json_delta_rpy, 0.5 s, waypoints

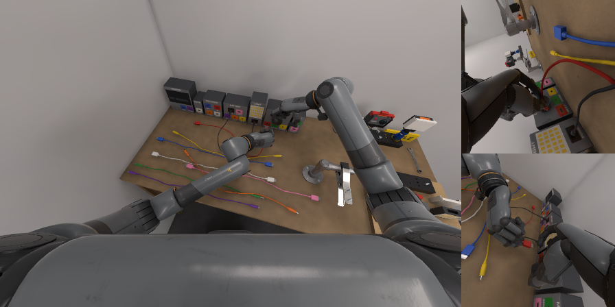R 577 -223 952, 2 5 -100, 48 88 5, 25, tips 17 18 108, 27 75 110, 6 44 74, -13 40 67. L 561 -154 906, 90 -24 -36, 25 97 -4, 0, tips 25 -42 123, 25 -59 122, 6 -35 76, -12 -33 68. Base. Head 0 58. Camera 118 0 1441, 53 0 -85, 0 -100 0

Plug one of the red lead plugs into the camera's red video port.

{"right": {"position": {"x": 0.2, "y": 0.1, "z": -2.2}, "rotation": {"roll": 0.0, "pitch": 0.1, "yaw": 0.0}, "grip": 0.27, "thumb": {"thumb_x": -0.3, "thumb_y": -0.8, "thumb_z": 0.3}, "index": {"index_x": -0.1, "index_y": 0.0, "index_z": -0.8}, "middle": {"middle_x": 0.0, "middle_y": 0.1, "middle_z": -0.1}, "ring": {"ring_x": 0.0, "ring_y": 0.0, "ring_z": 0.2}}, "left": {"position": {"x": 54.7, "y": -13.9, "z": -40.8}, "rotation": {"roll": 0.9, "pitch": 2.4, "yaw": -0.7}, "thumb": {"thumb_x": 0.7, "thumb_y": -12.4, "thumb_z": -4.8}, "index": {"index_x": -0.8, "index_y": 13.2, "index_z": -5.8}, "middle": {"middle_x": 0.0, "middle_y": -0.5, "middle_z": -0.7}, "ring": {"ring_x": -0.2, "ring_y": -0.4, "ring_z": -0.1}}, "base": {"forward": 0.2, "left": 0.0, "turn_left": 0.0}}
